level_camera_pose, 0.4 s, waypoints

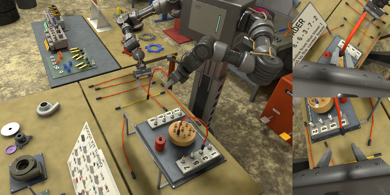R 12 898 1077, 23 80 -56, -92 -1 -39, 63. L 124 685 843, -43 87 23, 62 10 78, 15. Base. Camera 1876, 1 68 74, 100 -2 0
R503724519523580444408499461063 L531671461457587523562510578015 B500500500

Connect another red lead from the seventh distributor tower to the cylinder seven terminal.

R506729502521581445408498461040 L531671461457587523562510578000
